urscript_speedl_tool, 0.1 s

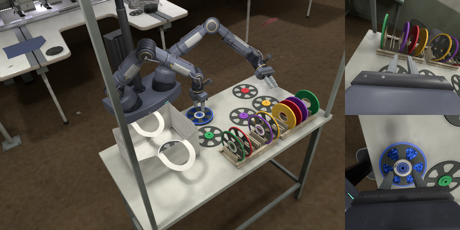R 45 1006 1268, 0 100 0, 60 0 -80, 52. L 480 932 1316, 36 46 -81, -83 -25 -50, 26. Base. Camera 1051, -7 63 77, 99 11 0

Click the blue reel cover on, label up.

speedl(in_tool([0.000, 0.000, 0.000, 0.00, 0.00, 0.00]), a=5) # right
rq_move(134) # right
speedl(in_tool([0.056, -0.173, 0.118, 0.28, 0.24, 0.48]), a=5) # left
rq_move(195) # left
set_base([0.000, 0.000, 0.00])
